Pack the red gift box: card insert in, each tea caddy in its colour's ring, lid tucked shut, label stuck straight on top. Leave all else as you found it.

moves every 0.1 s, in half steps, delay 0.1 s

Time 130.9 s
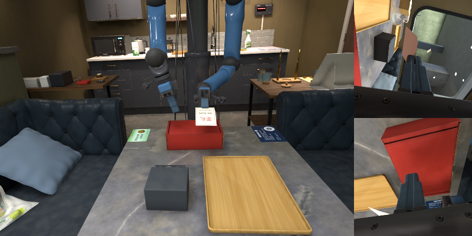C522 R493580466530595497506501600000e472537546 L523575457492506400503400493000e574551578

hold
hold
hold
hold
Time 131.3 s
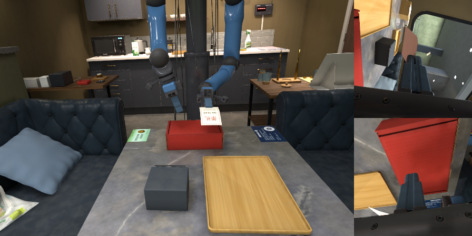C522 R497581467531595499503501600000e473537547 L527575459496507400503400493000e574551581

hold
hold
hold
hold
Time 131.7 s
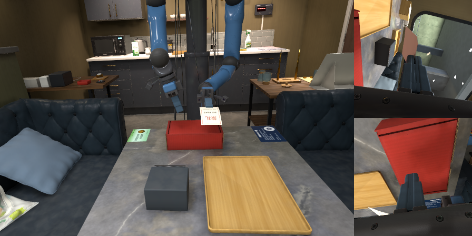C522 R498580467531595499503501600000e473537547 L527575459496507400503400493000e574551581

hold
L489510517
L475520537
L462528554499500497500
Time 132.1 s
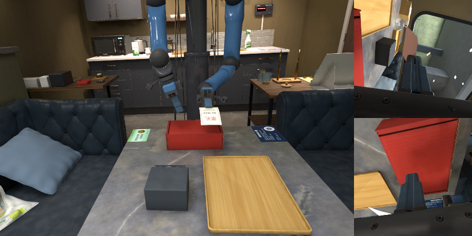C522 R497581467531595499503500600000e473537547 L527575459496507400503400493000e574551581

L455532564500502496500
L456536569
L460536564501502498500
L469532550
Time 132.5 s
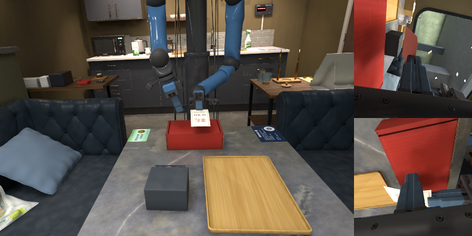C522 R497580467531595499503500600000e473537547 L517583474495507400501400493000e575551583

L480524533501502498500
L490514515
hold
hold
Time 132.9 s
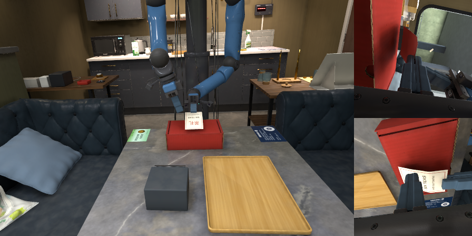C522 R497581467531595499503500600000e473537547 L512588482494507400499400493000e575551582

L500498500
R503502499 L499500502
R519510495 L500512504504500500500
R540520490 L500524504510498502500
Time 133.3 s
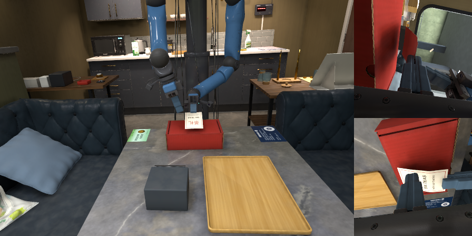C522 R498581467531595499503500600000e473537547 L512589482494507400499400493000e575551582

R560530485 L502530505513498501500
R567538481 L503526503511498500500
R556544483500500500500 L501516503
R538550491
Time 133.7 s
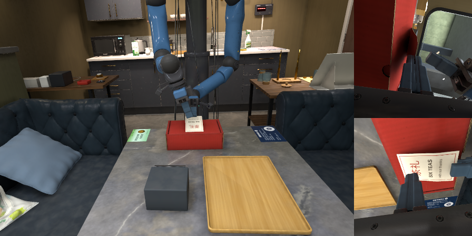C522 R509587464531595499503500600000e478534543 L512595483495515401500401485000e574551582

R517546496
R503536499
R498526499
R499520502
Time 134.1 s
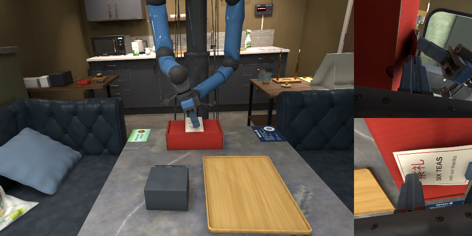C522 R515596463531595499503500600000e480531541 L512595483495515401500401485000e574551582

hold
hold
R500506500
hold
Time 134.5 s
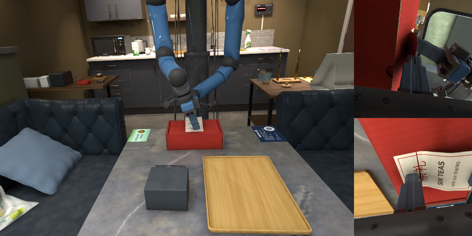C522 R514599463531595499503500600000e480531541 L512595483495515401500401485000e574551582

hold
L500500500500500500514
hold
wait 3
L501500498
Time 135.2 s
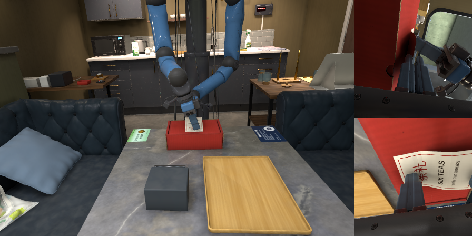C522 R514599463531595499503500600000e480531540 L512595483495515401500401485006e574551582

hold
hold
hold
hold
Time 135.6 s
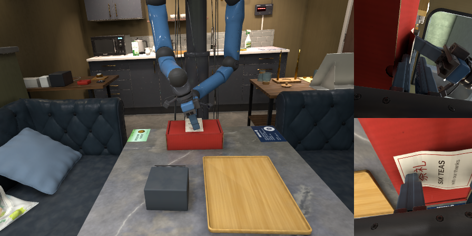C522 R514599463531595499503500600000e480531540 L512595483495515401500401485014e574551582

hold
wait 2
R500486504 L502498501
R500470511 L502496505
R501472530
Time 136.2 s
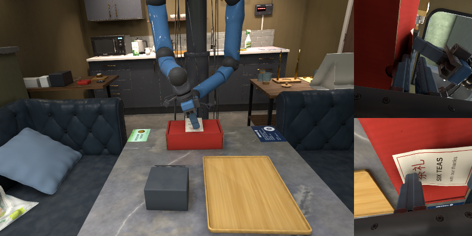C522 R514598463531595499503500600000e480532541 L512595483495515401500401485014e574551582

R501486548
R501504541
R501520520
R500528506
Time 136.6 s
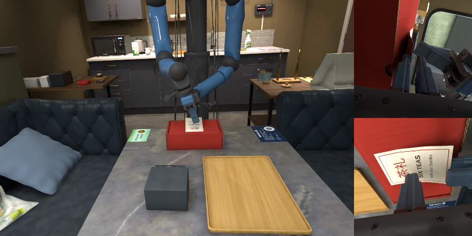C522 R515596471531595499503501600000e479537549 L513595484495515401500401485014e575551582

R501526503
R502514501
R501506503 L500498504
L503494520
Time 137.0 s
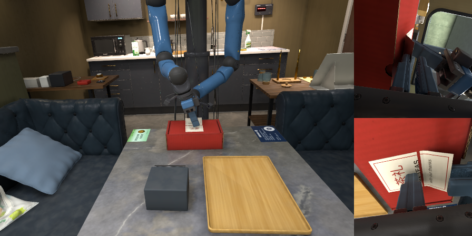C522 R515599471531595499503500600000e479538550 L512595484495515401500401485014e575551582

L508488535500504500500
L522484532501514503500
R501502503 L537482521500524504500
R500486506 L547480516498530506500
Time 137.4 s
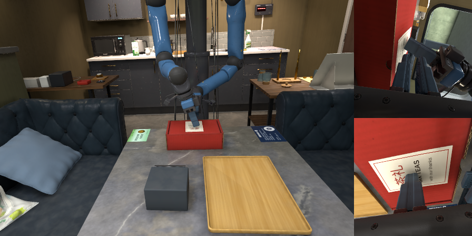C522 R515599471531595499503501600000e479538550 L516592490488516402500401484014e582550587

R500468515 L548480515498532506500
R502470533 L537484515500526504500
R501486552 L525490512501518503500
R498506542 L512494507
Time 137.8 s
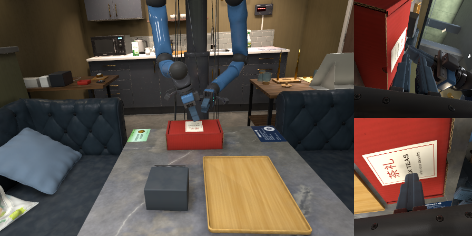C522 R515595475531595499503500600000e478540554 L525589493469515406500401484014e593547601

R498520521
R500528506
R501526503
R502516501
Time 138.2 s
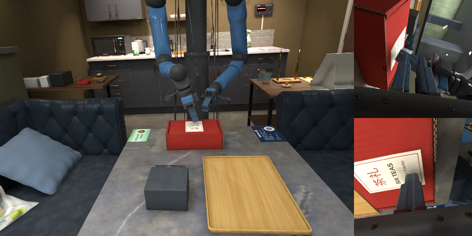C522 R515599481531595499503500600000e477543560 L526588494465515407500401484014e593546604

R499504502
L500500500500502500500
L500500500
hold
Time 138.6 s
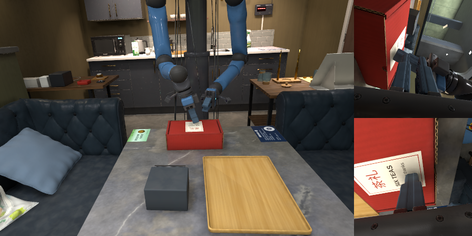C522 R515600481531595499503501600000e477543560 L526588494465515408500401484014e593546604

L500500500
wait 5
L499500502
hold
hold
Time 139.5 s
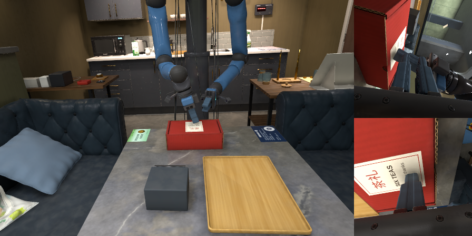C522 R515600481531595499503500600000e477543560 L526588494464515408500401484014e593546604

hold
R500478500497500501540 L520486499500500500526
R494452500491500501500 L539474498
R477432499483500500500 L548468499
R459426501477500499500 L547466501
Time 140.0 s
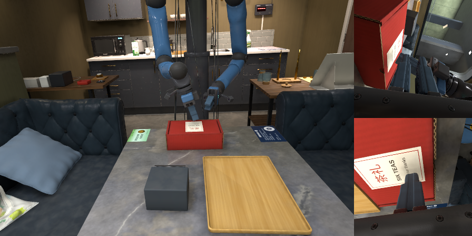C522 R514595481530595496503504600000e477544561 L531585494464515408500401484014e593545609

R452438501477500499500 L536472501
R454454501480500501500 L526478499
R458462498482500502500 L524484499
R462464498483500500500e488508525 L518492498e491496512
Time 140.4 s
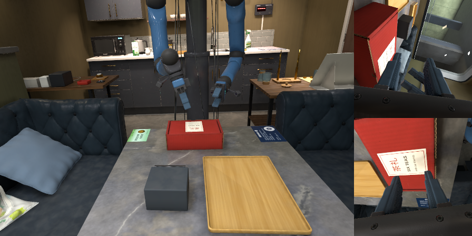C522 R505581482530593480503520598040e473547570 L539579494465515408500401484040e591543616

R465468501485500500500
R477478499 L500504500498500499500
hold
L500498500
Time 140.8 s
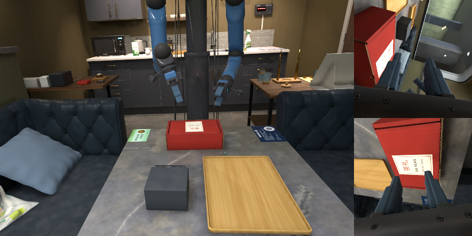C522 R498575482530591470503530595040e471548574 L541578494465515408500401484040e590543618

R501500498500500500500
hold
hold
hold
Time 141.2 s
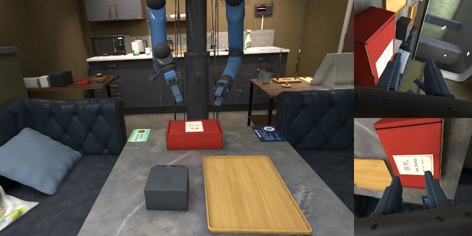C522 R498574481530591470503531595040e471548574 L541578493465515407499401484040e590543618

hold
hold
R499500502 L502500501
hold
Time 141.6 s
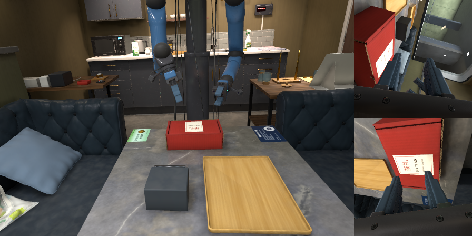C522 R497574482530591470503531595040e471548574 L541578494465515407499401484040e590543618

hold
hold
hold
hold
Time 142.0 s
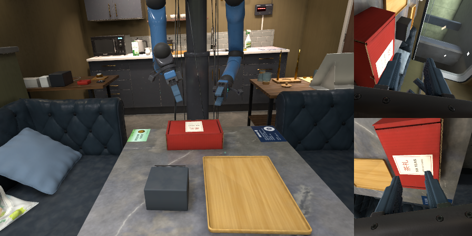C522 R497574482530591470503531595040e471548574 L541578494465515407499401484040e590542618

done
